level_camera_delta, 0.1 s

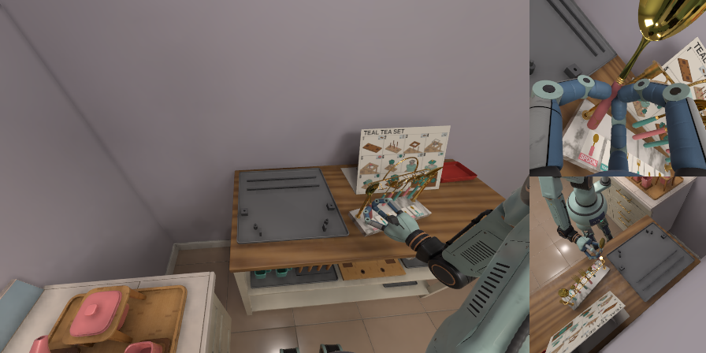R 379 526 402, -35 20 91, 89 -24 39, 6, tips 0 -16 133, 7 5 133, -7 5 133. Base. Head -3 44. Camera 673, 0 69 72, 100 0 0

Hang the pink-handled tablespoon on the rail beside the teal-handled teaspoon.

R540504515510500524494t500504498i495497496m505496496
